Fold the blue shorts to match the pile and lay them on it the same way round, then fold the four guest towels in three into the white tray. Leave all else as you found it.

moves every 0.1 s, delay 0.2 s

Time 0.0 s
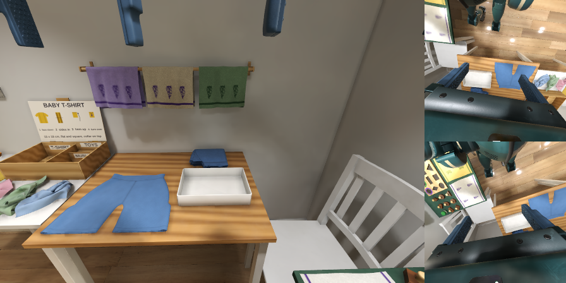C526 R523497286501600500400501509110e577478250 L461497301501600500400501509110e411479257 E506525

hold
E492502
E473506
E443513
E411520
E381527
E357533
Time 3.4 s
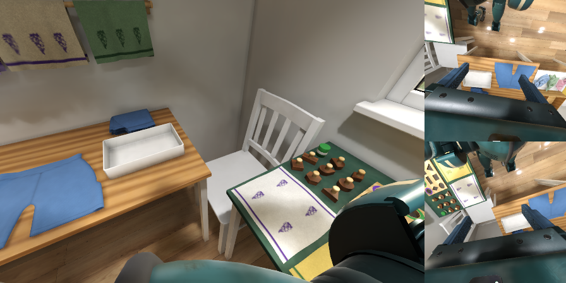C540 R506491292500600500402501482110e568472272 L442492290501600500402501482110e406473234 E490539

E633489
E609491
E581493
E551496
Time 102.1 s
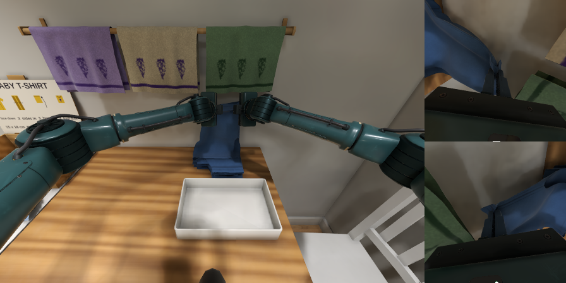C535 R520570404481537591500593462003e585551304 L498571404519537591500408538007e428549309 E500535

R502518518503500500500 L502517518503500500500
R501518516503500500500 L501519517503500500500
R502517515503500500500 L501518515503500500500
R502517513 L502518512
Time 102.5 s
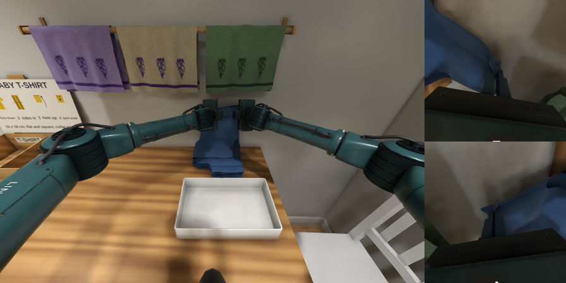C535 R521578412481533593500594467003e580556305 L499578412519533592500406534007e434553310 E500535

R501517510499500500500 L501516511499500500500
R501516508498500500500 L500516509498500500500
R500515506498500500500 L500515506498500500500
R501510504 L501510503
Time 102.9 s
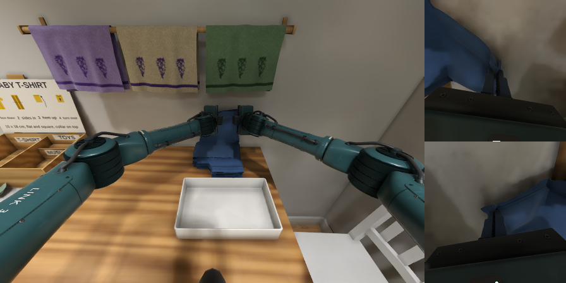C535 R522585417481532593500595467003e576560306 L500585417520532593500405533007e441557309 E500535

hold
L500500500
hold
R500500500
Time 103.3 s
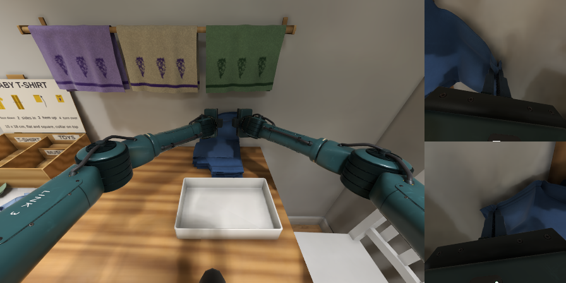C535 R522588419481533592500594466003e574561306 L500589419519533592501406534007e443558309 E500535

hold
R500500499499501500500 L500500499499499500500
R500502496497500500500 L501502496497499500500
R501505492495500500500 L502505492495500500500
R502507489494500500500 L501507489494500500500
R501507487494500500500 L500507487494500500500
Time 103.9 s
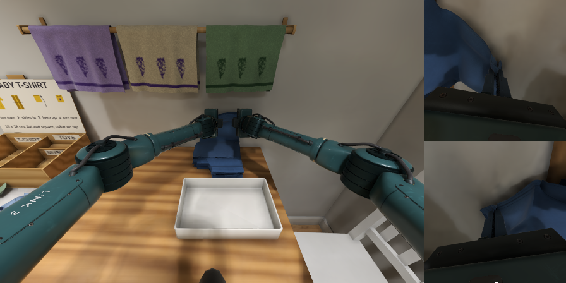C535 R522589418481536591500593464003e575560306 L500590417519536591500407537007e442558309 E500535

R501507486493500500500 L500507486493500500500
R501508485493500500500 L501508485493500500500
R501509483493500500500 L501509484493500500500
R501510481492500500500 L501510482493500500500
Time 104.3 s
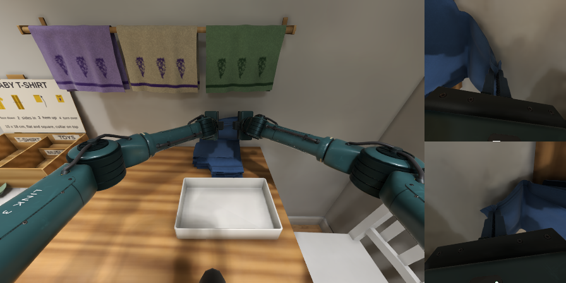C535 R522592412481544588499589455003e579558305 L500593412519544588500411545007e438557309 E500535

R501510480492500500500 L500510480492500500500e488495500
R501511479492500500500e510494497 L501511478491500500500
R501512479492500500500 L500511480492500500500
R500512480492500500500 L501513480492500500500
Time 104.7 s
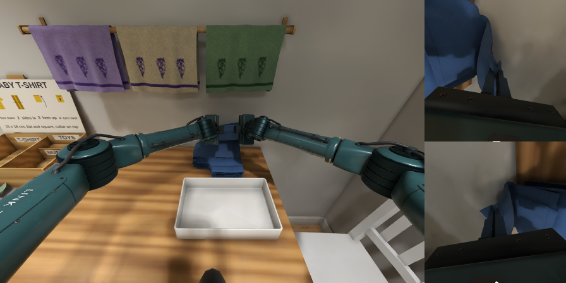C535 R523596404481553582500584446003e584557303 L501597404519553582500416554007e434556309 E500535

R500513482492500500500 L500514481492500500500
R500515483492500500500 L500515482492500500500
R500516483491500500500 L500516484492500501500
R501517484491500500500 L501516485491500500500
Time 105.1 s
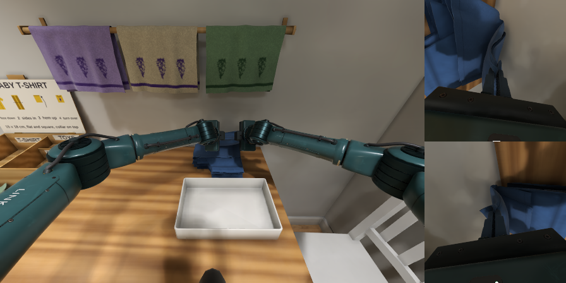C535 R523602396481562576499577437003e586557302 L501602396519562576500423564007e431557309 E500535

R501516486492500500500 L501516486491500500500
R500516488492500500500 L500516488492500500500
R500514490493500500500 L500515490494500500500
R500514492494500500500 L500513492495500500500
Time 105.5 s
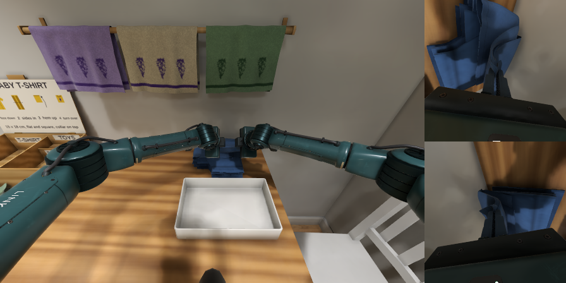C535 R523608390481571568500569428003e587557302 L501609390519571568500431573007e430559309 E500535

R500513493495500500500 L500512493495500500500
R500512494495500500500 L500512494495500500500
R500511495495500500500 L500512495495500500500
R500510496496500500500 L500511496495500500500
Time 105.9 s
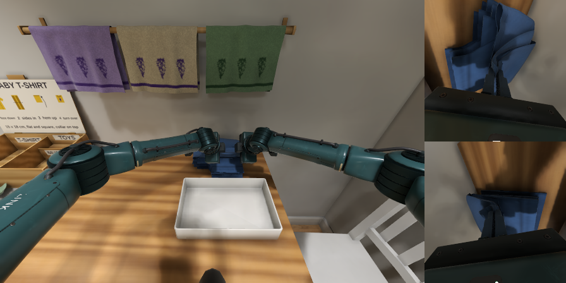C535 R523614386481576562499563422003e587559302 L501615386519576562500437578007e431561308 E500535

R500506498497500500500
hold
L499501500
hold
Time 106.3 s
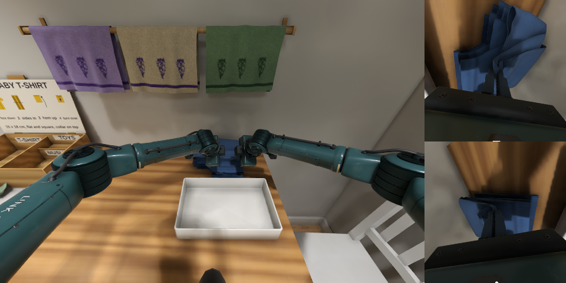C535 R523618385481580558499559419003e586560302 L501618385519579558500441581007e431562308 E500535

R500500500500500500507 L500501501499500500503
R500500502499500500500 L500500503498500500500
R500499504498500500516 L500499505497500500510
R500497505497500500500 L500498505497500501500
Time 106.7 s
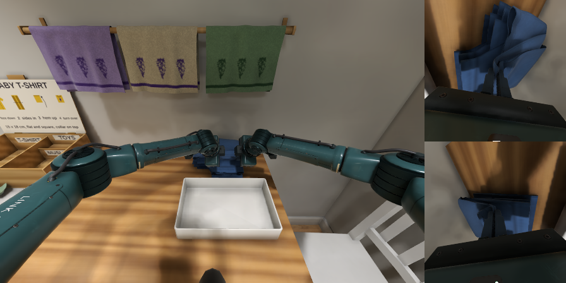C535 R523617385481580557500558419008e586560302 L501618385519580557500442581010e432562308 E500535

R500497503497500500511 L500498503497500500511
R500497502497500500500 L501497501497500500500
R500498500497500500505 L500497501497500500505
R500497499497500500500 L501497499497500500500
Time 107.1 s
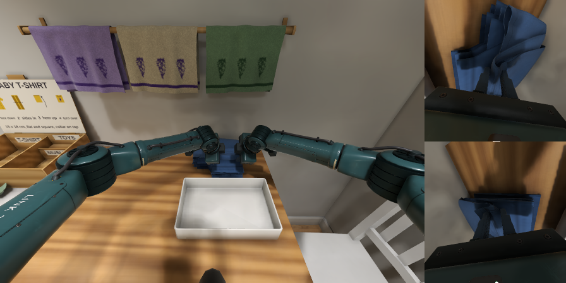C535 R523617387481582554499555417030e584559303 L501618387519582554500445584030e434561308 E500535

R500498497496500500504 L499498497497500500504
R499497495496500500500 L500498495497500500500
R500497493497500500504 L499497493497500500504
R500497492497500500500e503494500 L500497492497500500500
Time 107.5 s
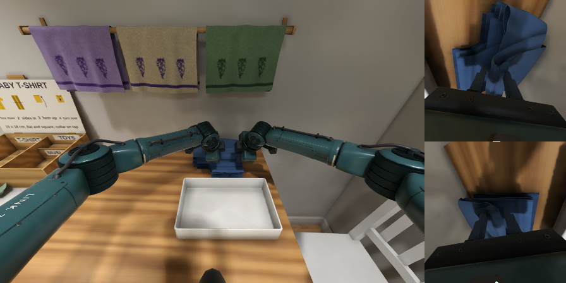C535 R523616386481585550500551414038e583558304 L501616386519584550500449586038e434560309 E500535

R500497491497500500500 L500496491497500500500
R500496490497500500500 L500496490497500500500
R501495488497500500500 L499494488497500500500
R500494487498500500500 L500494486497500500500e493493501
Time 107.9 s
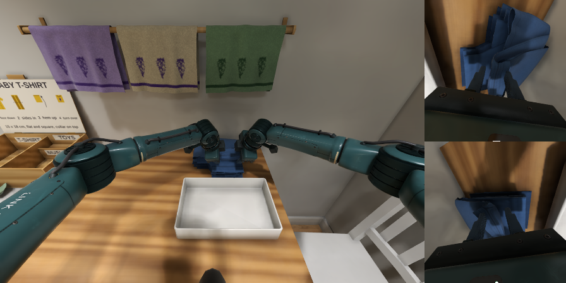C535 R523614382481587546500547412042e585555303 L501615382519587546500453588042e432559309 E500535

R500493485498500500500 L500493485
R500492483497500500500 L500492483498500500500
R500491483 L500492483497500500500
R499494488 L500494489
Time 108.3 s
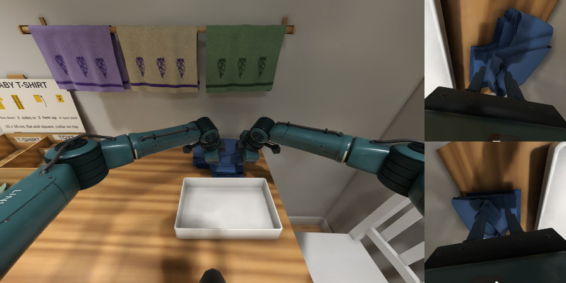C535 R523611376481588544499544410042e589554302 L501612376519588544500456590042e429556309 E500535

R500498496499500500500 L500498496
hold
hold
hold
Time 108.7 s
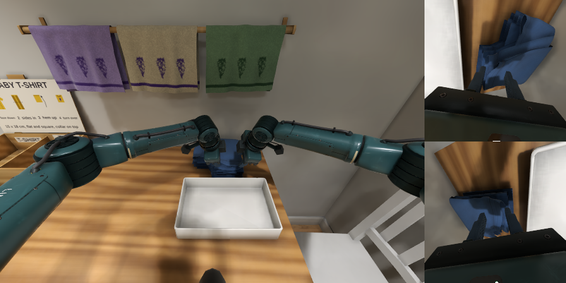C535 R523609373481589542499542409042e590553301 L501610373519589541500458591042e427556309 E500535

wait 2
E501499
E516494
E542485
E576473
E608462
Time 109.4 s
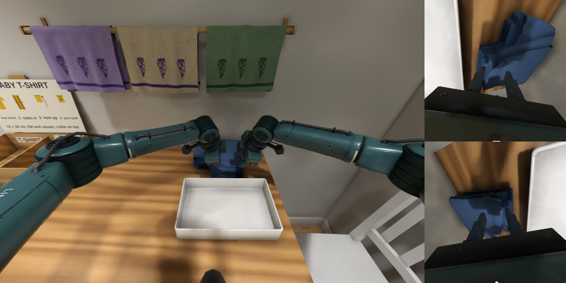C535 R527609372482589542497542409042e592553298 L505610372520589541502458591042e430556311 E502534

E633453
E647448
E647448
E635452
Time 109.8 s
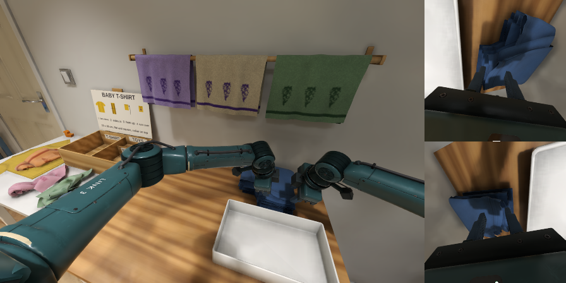C526 R586613344502589546458542420042e613557249 L567614353536589528541458581042e472559331 E527525

E610461
E577472
hold
hold
